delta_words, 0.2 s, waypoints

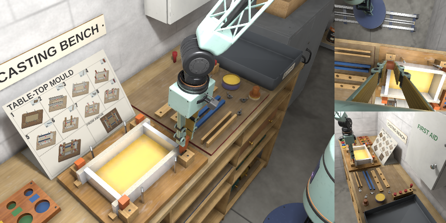R 56 832 734, -6 100 5, -67 0 -75, 28. Camera 996, 0 70 72, 100 0 0

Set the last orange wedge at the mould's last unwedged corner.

R left 1 down 9 away 1 tipaway 0 close 6
